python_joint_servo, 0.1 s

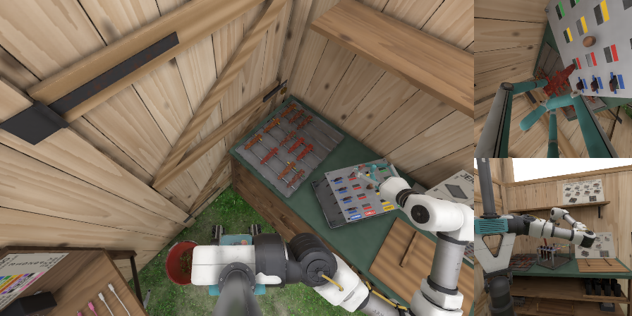R joints 120 131 -86 127 -85 77 36, 329 -504 293, 71 3 -71, -55 66 -52, 45, tips 0 -20 200, -38 -22 122, -19 11 200. Torso joints 390. Base. Camera 48 -12 1033, 42 0 -91, -1 -100 -1
arm.servo_j([2.100, 2.291, -1.509, 2.214, -1.486, 1.347, 0.633])
arm.gripper.move(0.045)
arm.move_thumb(0.000, -0.020, 0.200)
arm.move_index(-0.038, -0.022, 0.122)
arm.move_middle(-0.019, 0.011, 0.200)
torso.move(0.390)
base.move(0.000, 0.000, 0.000)

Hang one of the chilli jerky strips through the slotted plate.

arm.servo_j([2.098, 2.301, -1.536, 2.220, -1.501, 1.324, 0.625])
arm.gripper.move(0.041)
arm.move_thumb(0.000, -0.018, 0.199)
arm.move_middle(-0.017, 0.008, 0.199)
